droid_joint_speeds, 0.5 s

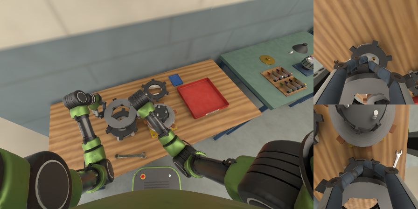R joints -41 14 103 -15 -83 -155, 478 93 1008, -6 2 -100, -97 -24 5, 9, tips 0 -13 144, 12 4 145, -12 22 146. L joints 21 3 116 25 -90 147, 488 327 1006, -5 -4 -100, 94 -33 -4, 8, tips 0 13 144, 12 -4 145, -12 -22 147. Torso joints 728. Base. Camera 103 1 1718, 52 -2 -85, -3 -100 0

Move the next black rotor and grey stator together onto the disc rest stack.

[-0.02, -0.04, -0.46, -0.03, 0.48, 0.10, 1.00, 0.000, 0.000, 0.000, 0.000, 0.003, 0.003, 0.000, -0.002, 0.000, 0.03, -0.11, -0.40, 0.02, 0.45, -0.22, 1.00, 0.000, 0.000, 0.000, 0.000, 0.000, 0.000, 0.000, 0.000, 0.000, 0.000, 0.000, 0.000, 0.000]
